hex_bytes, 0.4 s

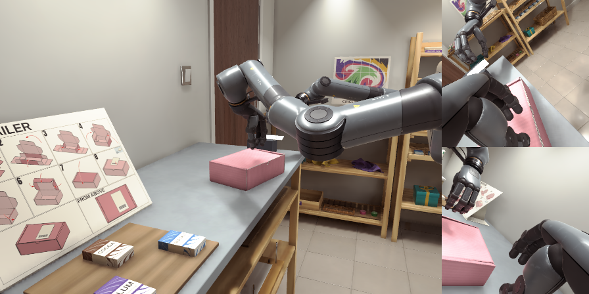R 223 226 1295, -44 85 -30, -83 -51 -22, 40, tips 17 19 123, 26 74 125, 6 75 125, -15 76 121. L 109 239 1027, 6 100 -4, -53 0 -85, 30, tips 17 -24 123, 26 -70 125, 6 -70 125, -15 -70 121. Base. Camera 1240, 0 24 97, 100 1 0

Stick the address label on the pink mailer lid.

75368871843C5D095A951800800800800800800800800800800800800800800800800800800AFA800800800800800800800800800800800800800800800
